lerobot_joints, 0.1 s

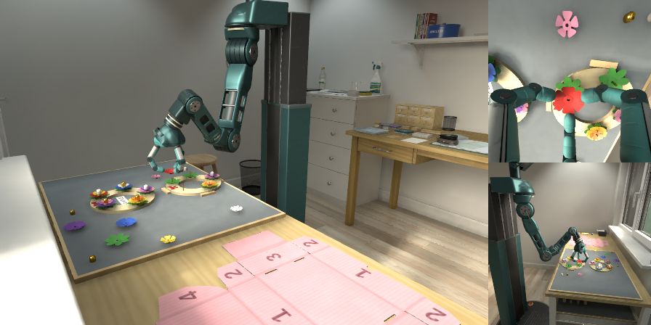R joints -35 14 122 -29 -105 -148, 414 169 62, 0 0 -100, -97 23 0, 42, tips 0 -32 137, 24 14 136, -24 14 137. Torso joints 617. Base. Camera 661 1282 416, -40 -87 -28, -91 42 0
{"j1.pos": -34.8, "j2.pos": 14.1, "j3.pos": 122.0, "j4.pos": -29.4, "j5.pos": -104.8, "j6.pos": -147.9, "grip.pos": 28, "thumb_x.pos": 0.0, "thumb_y.pos": -31.8, "thumb_z.pos": 137.2, "index_x.pos": 24.3, "index_y.pos": 14.0, "index_z.pos": 136.4, "middle_x.pos": -23.9, "middle_y.pos": 13.8, "middle_z.pos": 136.6, "t1.pos": 616.6, "forward.pos": 0.0, "left.pos": 0.0, "turn_left.pos": 0.0}

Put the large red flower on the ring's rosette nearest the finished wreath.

{"j1.pos": -34.9, "j2.pos": 13.8, "j3.pos": 121.6, "j4.pos": -29.4, "j5.pos": -104.2, "j6.pos": -147.6, "grip.pos": 26, "thumb_x.pos": 0.0, "thumb_y.pos": -31.2, "thumb_z.pos": 136.8, "index_x.pos": 23.5, "index_y.pos": 13.4, "index_z.pos": 135.9, "middle_x.pos": -22.7, "middle_y.pos": 13.0, "middle_z.pos": 135.9, "t1.pos": 616.5, "forward.pos": 0.0, "left.pos": 0.0, "turn_left.pos": 0.0}
